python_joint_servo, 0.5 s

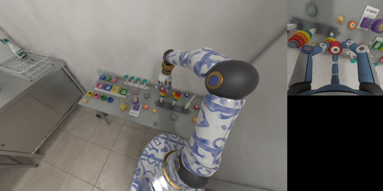R joints -5 26 24 94 -11 63 -41, 491 190 1055, -1 0 -100, 28 96 0, 33, tips 0 -24 146, 22 12 146, -21 12 147. Torso joints 576. Base. Camera 10 175 1592, 56 19 -80, 32 -95 0
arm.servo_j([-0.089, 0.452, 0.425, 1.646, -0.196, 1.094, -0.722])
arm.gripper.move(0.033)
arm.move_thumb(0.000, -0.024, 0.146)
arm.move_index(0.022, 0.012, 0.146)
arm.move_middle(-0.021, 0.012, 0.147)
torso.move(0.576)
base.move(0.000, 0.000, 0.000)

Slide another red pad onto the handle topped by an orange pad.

arm.servo_j([-0.073, 0.489, 0.399, 1.553, -0.199, 1.147, -0.718])
arm.gripper.move(0.018)
arm.move_thumb(0.000, -0.016, 0.143)
arm.move_index(0.012, 0.006, 0.142)
arm.move_middle(-0.010, 0.006, 0.142)
